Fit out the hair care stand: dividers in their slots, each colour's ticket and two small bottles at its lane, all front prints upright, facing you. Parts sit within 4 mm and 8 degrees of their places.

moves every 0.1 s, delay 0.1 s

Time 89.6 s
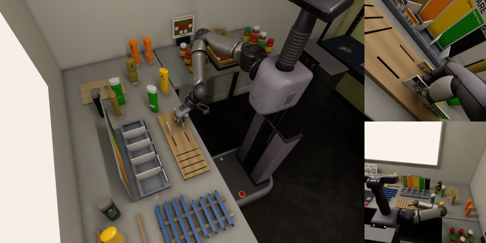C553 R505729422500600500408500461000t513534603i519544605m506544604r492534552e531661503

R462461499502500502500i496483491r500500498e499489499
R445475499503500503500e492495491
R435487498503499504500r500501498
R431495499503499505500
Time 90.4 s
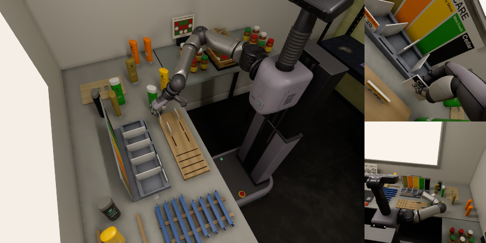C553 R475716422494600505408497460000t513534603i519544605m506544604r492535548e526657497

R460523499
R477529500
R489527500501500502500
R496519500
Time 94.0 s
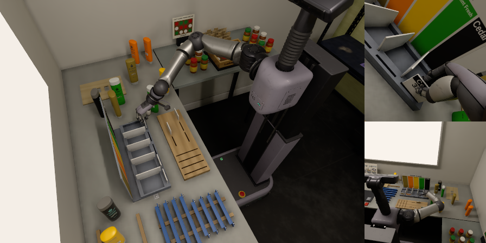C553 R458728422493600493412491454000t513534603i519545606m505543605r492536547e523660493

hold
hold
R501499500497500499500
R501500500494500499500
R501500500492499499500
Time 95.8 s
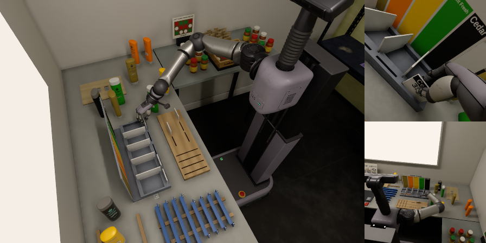C553 R457730422494599485412488454000t512534603i519545606m504543605r492536547e524662494

R501506498505501503500
R501506498505501503500
R501507498
R501507498503500501500
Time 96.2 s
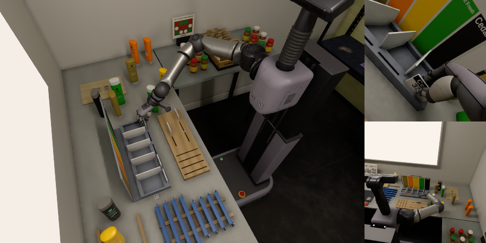C553 R458732422491599491412488455000t512534603i519545606m504543605r492536547e524663493

R501507499503500501500
R501505499
hold
hold
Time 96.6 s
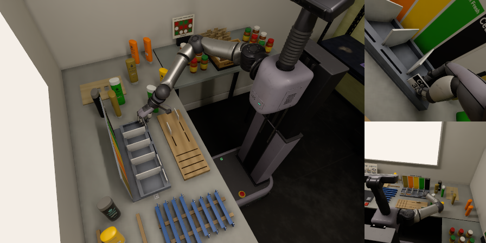C553 R458734422489599494412488454000t512534603i519544606m504543605r492536547e523664492

hold
R500500499
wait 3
Rt501529483i497484491m499483488
hold
hold
Ri496485493m499482488
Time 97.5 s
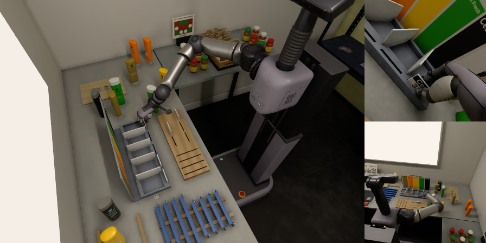C553 R458734422489599495412488454000t512534603i520544605m505543605r492536547e523664491

hold
Rt500518492i497492496m499490494
Rt500502499i497499499m500499499
Rt500499500i497502500m500502500
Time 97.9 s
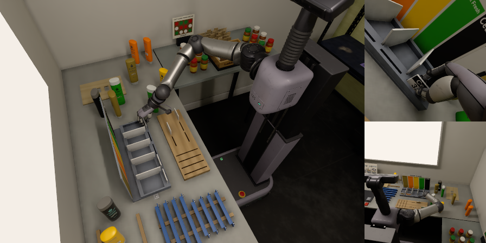C553 R458734422489599494412488455000t512533604i522544605m505543605r492536547e523664491

Rt500498500i499503500m500503500
Rt500497500i499504500m500504500
R501499499t500495500i500506500m500507500r500499502
Rt500495500r500498505
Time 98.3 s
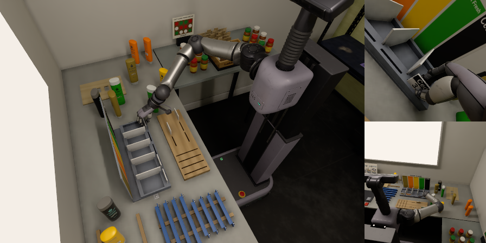C553 R458734421489599495412488454006t512529604i520548605m505547605r492536547e523664491

Rt500497500r500498506
R501493500r500499505
R501482500r500499504
R505468499500500499500t501500501
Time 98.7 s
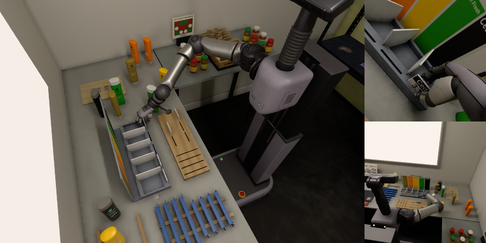C553 R458733421489599494412488454014t512526604i520552605m505552605r492534553e523664491

R515453497500501498500
R532452492501502497500
R553466488502503495500
R568486484504504493500
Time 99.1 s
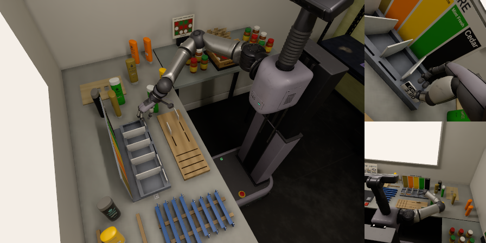C553 R465720420492600495411490456014t513526605i520552605m505552605r492533555e525658496

R575502483504505492500
R567512485503505492500
R549520489e499510497
R530521493501502496500
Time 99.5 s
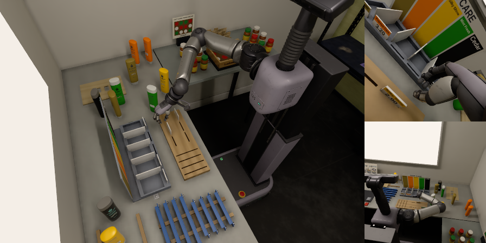C553 R484721416499600499409498460014t513526605i520552605m505552605r492533555e526658497

R515516496
hold
hold
hold
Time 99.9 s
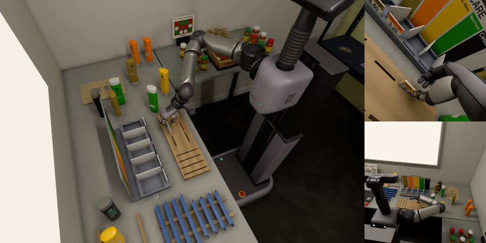C553 R489726415501600499408501461014t513526605i520552605m505552605r492533555e526660496

hold
R500508499501499501500
R500517499
R500524499
R500525499501500501500
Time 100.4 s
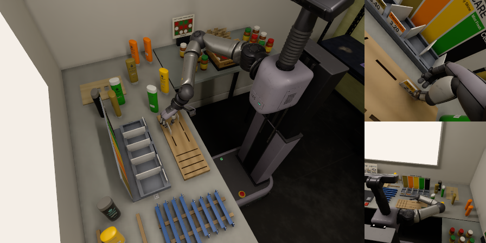C553 R489728415501600500408500460014t513526605i520552605m505552605r492533555e525661496

R501518499
hold
R501504500
hold
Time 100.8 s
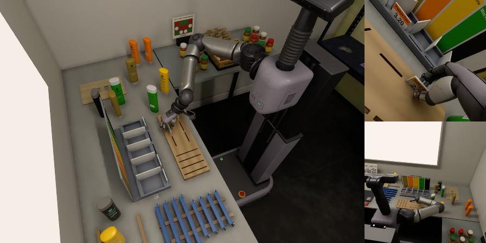C553 R489734415500600500408500460014t513526605i520552605m505552605r492533555e524664494

hold
hold
Rt500505500i500496500m501497501
Ri500495500m501496501
Rt500506500i500495500m500495500
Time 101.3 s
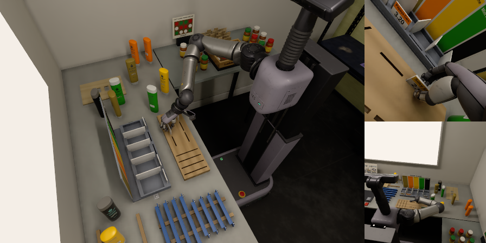C553 R489735415500600500408500460012t513527605i520551605m505552605r492533555e524664494

Rt500505500i500495500m500494500
Rt500505500i500495500m500494500
Rt500503500i500495500m500495500
Rt501514494i498494497m499494496r500501499
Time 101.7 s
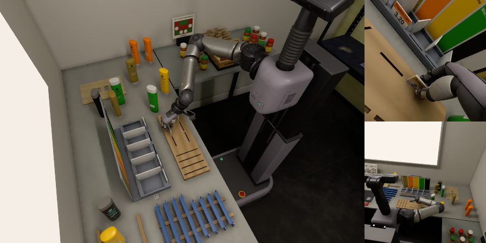C553 R489735415500600500408500460001t513532605i521545606m506545606r492533555e524664494

Rt503528485i496489493m499489492r500500498
R501498499t505537477i495484491m498485489r500500497
R501490499t505534479i496483491
R501479499i496482491m496483489r500500498
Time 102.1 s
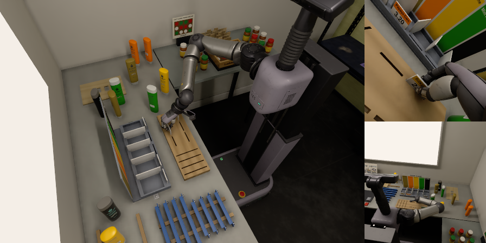C553 R489735415500600500408500460000t513535604i520545605m507545605r492534553e524663494

R500465499r500500498
R499455496r500500498
R493453484501500502500
R485459469502500503500r500500498
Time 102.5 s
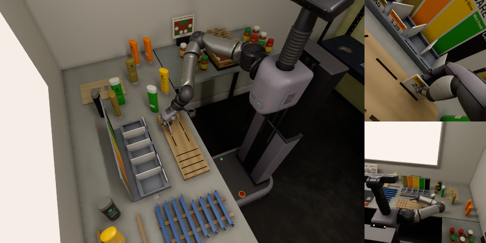C553 R489725415500600500408500460000t513535604i521545605m505545605r492534550e525659495

R477472454504500504500e474495456
R472484444504500505500
R470495440505500506500r500501499
R472502441504500506500
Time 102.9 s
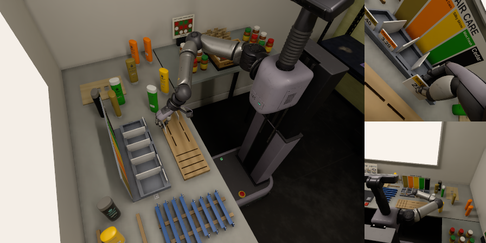C553 R483716404496600503408498460000t513535604i521545605m505545605r492534549e519657485

R477513451503500506500
R484522464502499504500
R491528478r500501499
R495527488
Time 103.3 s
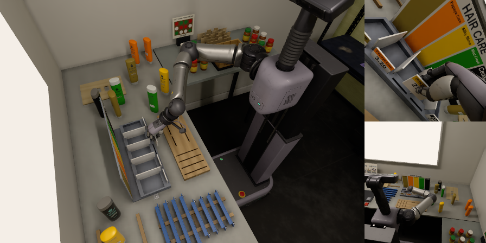C553 R475719388491599507408495460000t513535604i521545605m505545605r492535548e513659468

R499520495500500501500
hold
hold
hold
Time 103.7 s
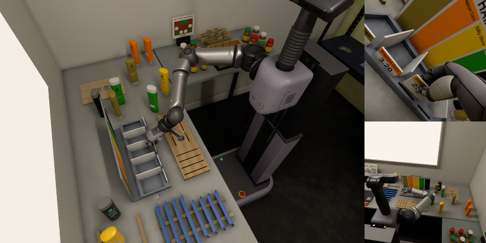C553 R474726385490599508409494460000t513535604i521545605m505545605r492536547e513662463

hold
hold
R500502500500501500500
R500505500e501507500
R500507500
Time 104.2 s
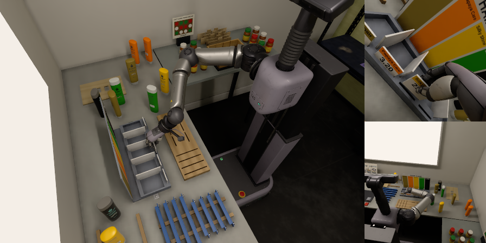C553 R474727385490599507409494460000t513535604i521545605m505545605r492536547e513662463

R500507500
R501507499
R501506498
R502504498
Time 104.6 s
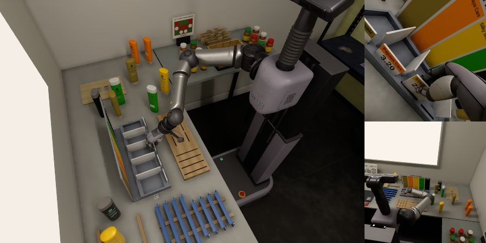C553 R473729385490599507408494461000t513535604i521545605m505545605r492536547e513664463

R501502499
hold
hold
hold
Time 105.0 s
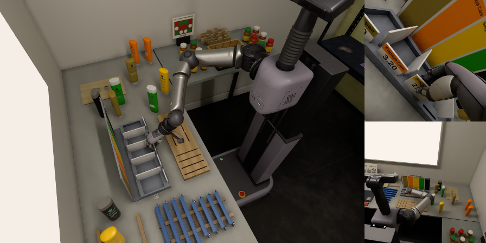C553 R474730385490599507408494461000t513535604i521545605m505545605r492536547e513665463

R501499499499500500500
R501500500497500499500
R501502500495500499500
R500503501494500498500
R500504501493500498500
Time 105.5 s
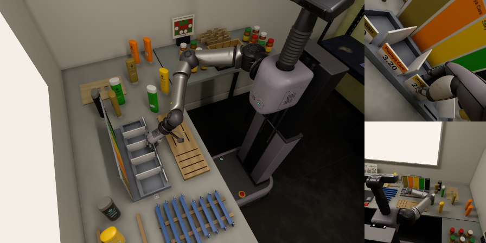C553 R474731385491599504408493461000t513535604i521545605m505545605r492536547e513665463

R500505501494500498500
R500506501494500498500
R500506501495500498500t506533480i495481490r500501500
R500507501
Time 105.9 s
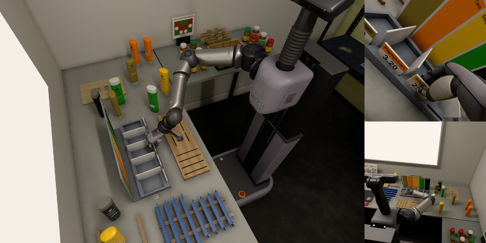C553 R473732386493600498408493461000t513535604i521545605m505545605r492536547e514666466

R500507501497500499500
R500507501
hold
hold
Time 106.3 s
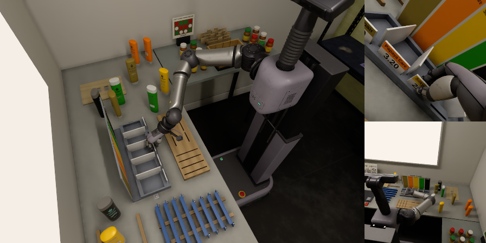C553 R473734386494600494408493461000t512535604i519545605m505545605r492536547e514667467

hold
R500500499500500500500
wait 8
Rt503520491i499489495m499490495
Rt500502500i500499500m500499500
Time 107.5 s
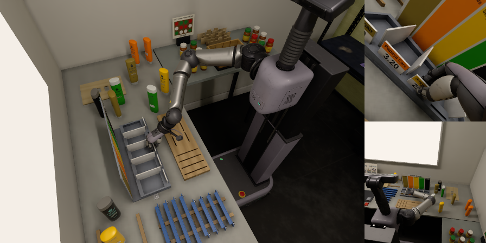C553 R473734386494600494408493461000t512535604i519545605m505545605r492536547e514667467

Rt500499500i499501500m500501500
R501500499t500498500i499503500m501503500
Rt500497499i500504499m500504499
Rt500494500i500506500m500506500r500499502
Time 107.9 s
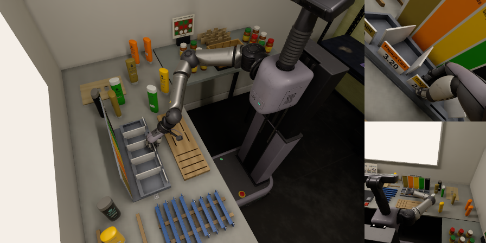C553 R473734386494600494408493461002t512532605i519547605m505547605r492536547e514667467

Rr500499504
Ri501503500r500499504
R501494500i501501500r500499505
R500483500m501500500r500499504
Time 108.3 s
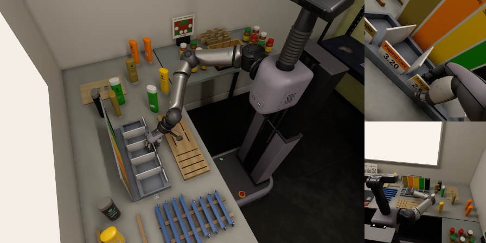C553 R473734386494600494408493461013t512527605i519552605m505552605r492535551e514668467

R502468505r500499503
R506452512500500499500r500499502
R514450527501500499500
R524463546502500498500e515481551
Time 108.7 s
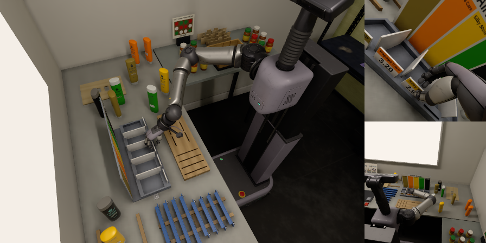C553 R473727387495600494408493461014t512526605i520553605m506553605r492534555e514664470

R532481562502500498500e524489561
R537494572502500497500e534495569
R539500575502500497500e542496570
R540503576503499497500
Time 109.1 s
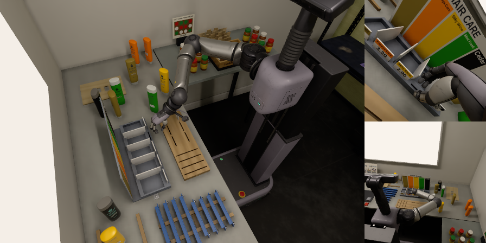C553 R481718403496600496408495461014t512526605i520553605m506553605r492534555e520659487

R540505575503499497500
R538508573503499497500
R533513562502500497500
R524519544
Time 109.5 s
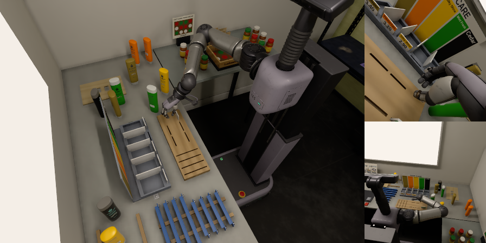C553 R492719427499600498408498460014t512526605i520553605m506553605r492534555e536658507

R515521526
hold
R503509504
hold
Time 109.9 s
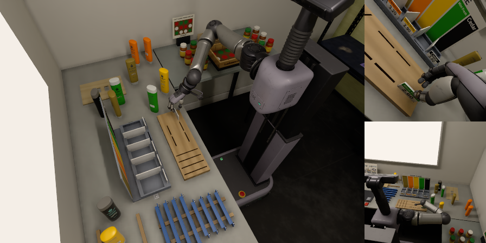C553 R498725438501600499408500461014t512526605i520553605m506553605r492534555e546658515

hold
hold
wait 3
R499500499
hold
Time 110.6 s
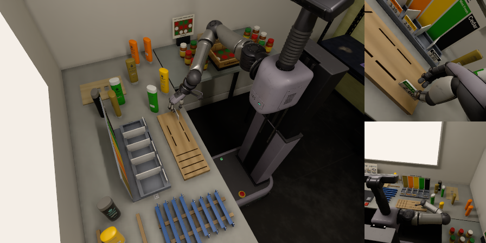C553 R499726439501600499408501461014t512526605i520553605m506553605r492534555e546658515

hold
hold
hold
R500508499
R500517499501500501500
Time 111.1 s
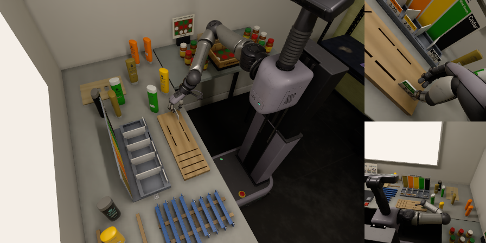C553 R498726438501600499408501461014t512526605i520553605m506553605r492534555e546658515

R500525499
R500525498
R500519498
hold
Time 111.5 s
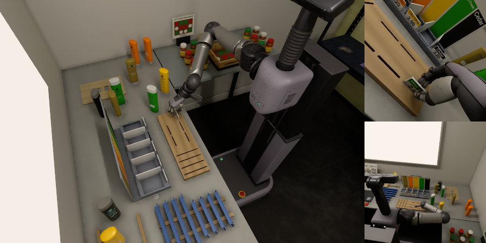C553 R498734438500600500408500461014t512526605i520553605m506553605r492534555e543659513

R501504499
hold
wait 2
Rt501506500i500496500m500495500
hold
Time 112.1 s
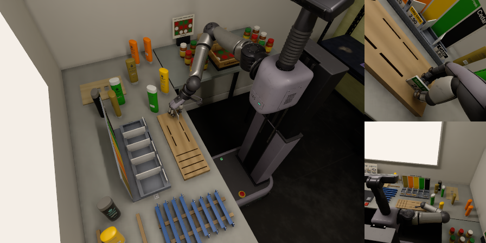C553 R498735438500600500408500461014t512526605i520552605m506552605r492534555e543660513

Ri500495500m500495500
Rt500505500i500495500m500495500
Rt500505500i500495500m500495500
Rt499500500i500495500m500495500
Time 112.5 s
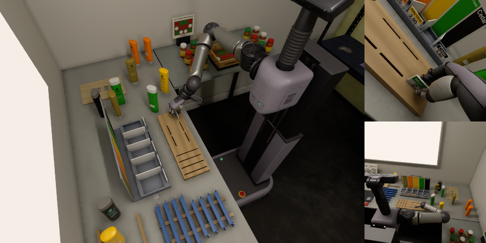C553 R498735438500600500408500461003t513532605i520547605m506547605r492534555e543660513

Rt500508497i499497499m499496498
Rt502523490i498491496m499491494r500500498
Rt505535480i496486492m498486490
Rt506536478i496484491m498484489r500500497
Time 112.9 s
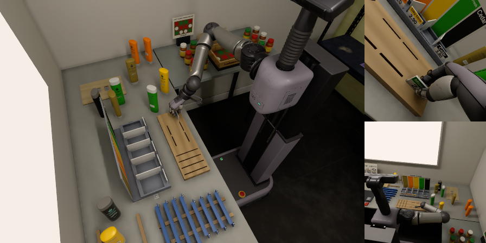C553 R498735438500600500408500461000t512533605i520545605m506545605r492534555e543660513

R500494499m497483489
R500485499t505535478i493484492m498483490r500500498
R500471499r500500498
R499456498r500500498
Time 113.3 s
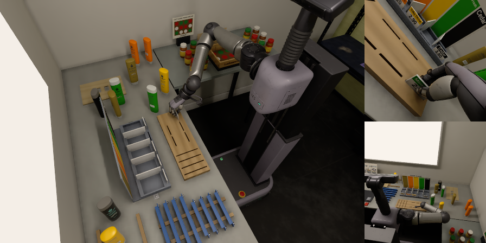C553 R498733438500600500408500461000t513534604i521545605m505545605r492534552e544659513

R492451490501499501500
R481455477502499502500t505534479i495482491r500500498
R469467464503500503500
R459481453503500504500e452498461
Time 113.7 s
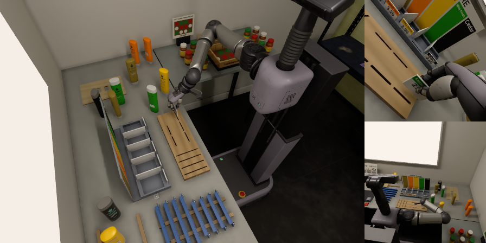C553 R496721436499600501408499460000t513535604i520545605m505545605r492534550e544657514

R454491448503500504500t506534479r500501499e448502451
R452496445503500505500
R453499445503500505500
R453501445503500505500
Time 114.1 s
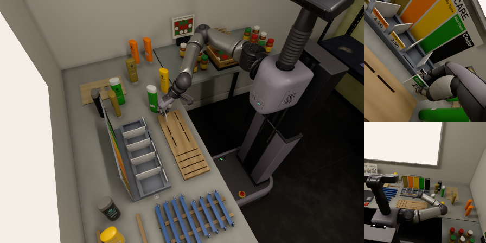C553 R483716422495600504408497460000t512535604i519545605m505545605r492534548e529657500

R458508451502500504500i496482490r500501499
R467518461502500504500
R478526474
R488530485
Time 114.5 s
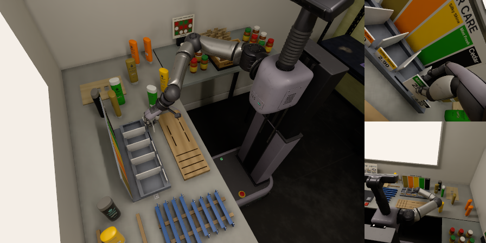C553 R469718407491599507408495460000t512535604i520545605m505545605r492535547e518658483

R495525493
hold
hold
hold
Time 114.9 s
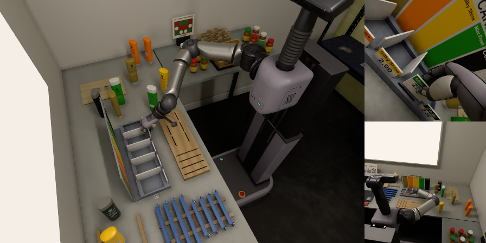C553 R466726403490599507408494460000t512535604i520545605m505545605r492536547e516661478

hold
R501500500
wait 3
R501499500
hold
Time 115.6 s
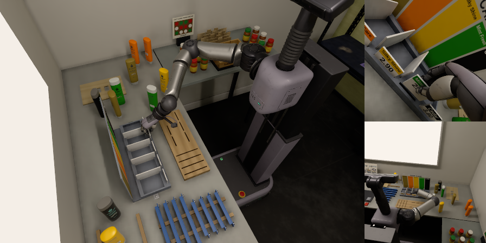C553 R466727403490599507409494460000t512535604i520545605m505545605r492536547e516661477

hold
R501501500500499501500
R501503500499498501500
R501505500
R501505500
R502506499
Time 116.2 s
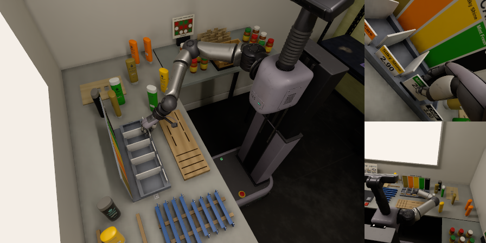C553 R466728403489599506409493459000t512535604i520545605m505545605r492536547e516662478

R502506498
hold
hold
hold
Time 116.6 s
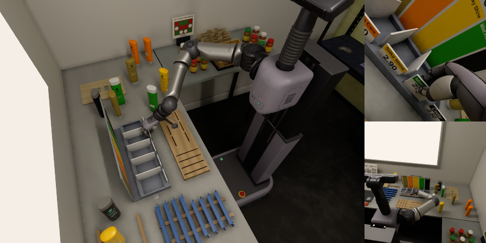C553 R466730403489599506409493459000t512535604i520545605m505545605r492536547e516662478

hold
hold
R501501500498500499500
R500502500496500498500
R500503500495499497500
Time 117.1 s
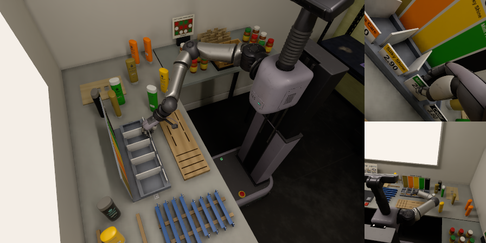C553 R466730403489599505409493459000t512535604i520545605m505545605r492536547e516663478

R500503500494499497500
R500505501495499497500e503505506
R500506501495500497500e503508505
R500507502495500498500e503507505
